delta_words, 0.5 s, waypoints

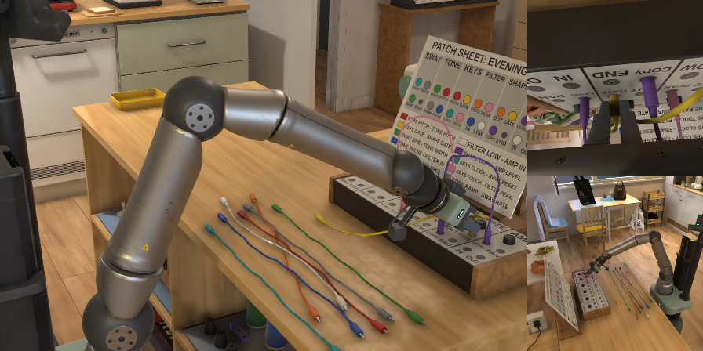R 381 595 1177, 68 63 37, -48 0 88, 11. Base. Camera 677, 0 39 92, 100 0 0

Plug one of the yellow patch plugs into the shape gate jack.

R down 9 near 1 tipleft 1 close 11 B500500500
